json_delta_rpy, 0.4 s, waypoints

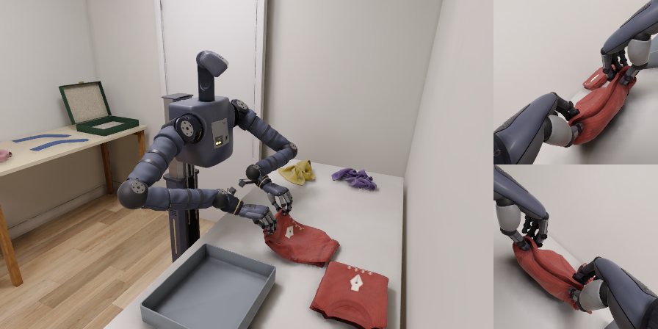R 456 -195 83, 47 16 -87, 82 28 50, 2, tips 18 44 122, 22 62 127, 5 59 127, -12 53 122, -27 54 109. L 453 -49 81, 48 -15 -87, -83 26 -50, 1, tips 18 -44 122, 23 -60 126, 4 -59 125, -13 -53 122, -27 -55 109. Base. Camera 858 -1148 742, -43 82 -36, 88 47 2

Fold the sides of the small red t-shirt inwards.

{"right": {"position": {"x": -34.4, "y": -0.5, "z": -34.8}, "rotation": {"roll": -1.7, "pitch": 4.2, "yaw": 0.6}, "grip": 0.00, "thumb": {"thumb_x": 1.0, "thumb_y": 22.1, "thumb_z": -11.0}, "index": {"index_x": -1.9, "index_y": -21.0, "index_z": -8.1}, "middle": {"middle_x": -0.2, "middle_y": -10.7, "middle_z": -4.9}, "ring": {"ring_x": 0.2, "ring_y": -1.5, "ring_z": -0.7}, "little": {"little_x": 0.1, "little_y": 0.0, "little_z": 0.0}}, "left": {"position": {"x": -34.3, "y": -0.8, "z": -34.4}, "rotation": {"roll": 1.5, "pitch": 4.7, "yaw": -0.7}, "grip": 0.00, "thumb": {"thumb_x": 1.0, "thumb_y": -21.2, "thumb_z": -10.6}, "index": {"index_x": -3.1, "index_y": 18.7, "index_z": -8.0}, "middle": {"middle_x": 0.3, "middle_y": 8.3, "middle_z": -4.1}, "ring": {"ring_x": 0.1, "ring_y": 0.0, "ring_z": -0.4}, "little": {"little_x": 0.1, "little_y": 0.0, "little_z": 0.0}}, "base": {"forward": 0.1, "left": 0.0, "turn_left": 0.0}}
